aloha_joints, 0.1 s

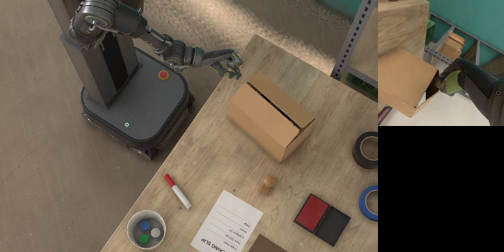R joints 163 1 19 132 -11 42 -79, 522 5 190, 93 -18 -32, 19 98 -1, 0, tips 16 44 110, 21 55 111, 6 50 69, -12 46 62, -26 44 56. Torso joints 784. Camera 901 -708 2008, -21 25 -94, 83 56 -4
[2.850, 0.015, 0.332, 2.303, -0.193, 0.732, -1.380, 0.00, 0.016, 0.044, 0.110, 0.021, 0.055, 0.111, 0.006, 0.050, 0.069, -0.012, 0.046, 0.062, -0.026, 0.044, 0.056, 0.784]

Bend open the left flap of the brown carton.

[2.796, 0.001, 0.317, 2.271, -0.200, 0.769, -1.382, 0.05, 0.016, 0.037, 0.113, 0.019, 0.065, 0.113, 0.006, 0.050, 0.071, -0.012, 0.046, 0.064, -0.026, 0.044, 0.058, 0.784]
